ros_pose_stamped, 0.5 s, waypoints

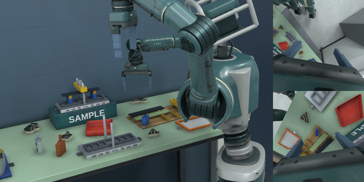R 457 -220 1106, -2 2 -100, 98 17 -2, 110. L 276 311 1421, 0 0 -100, 0 100 0, 110. Base. Camera -195 1411 1688, 36 -88 -32, -93 -36 -6
right_pose: {position: {x: 0.4567, y: -0.2196, z: 1.1058}, orientation: {x: -0.643, y: -0.766, z: -0.002, w: 0.014}}
right_gripper: {position: 0.1100}
left_pose: {position: {x: 0.2761, y: 0.3113, z: 1.4211}, orientation: {x: 0.000, y: 1.000, z: 0.000, w: 0.000}}
left_gripper: {position: 0.1100}
base: {forward: 0.0000, left: 0.0000, turn_left: 0.000}

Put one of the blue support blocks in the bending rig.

right_pose: {position: {x: 0.4469, y: -0.2541, z: 1.0746}, orientation: {x: -0.732, y: -0.682, z: 0.001, w: -0.005}}
left_pose: {position: {x: 0.2762, y: 0.3115, z: 1.4210}, orientation: {x: 0.000, y: 1.000, z: 0.000, w: 0.000}}
base: {forward: -0.0003, left: 0.0000, turn_left: 0.000}
